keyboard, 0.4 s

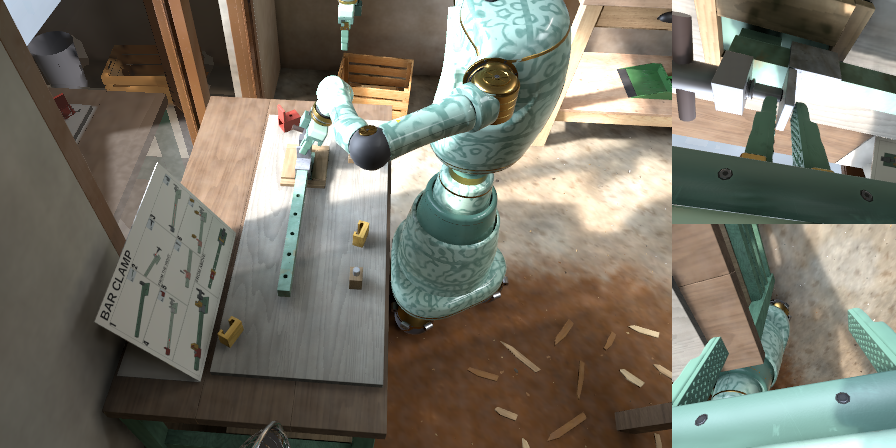R 36 973 1533, -1 100 0, 9 0 100, 110. L -84 1051 1102, -41 91 3, -6 0 -100, 15. Base. Camera 1171, 0 79 62, 100 0 0

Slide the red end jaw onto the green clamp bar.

L> r8 l1 z10
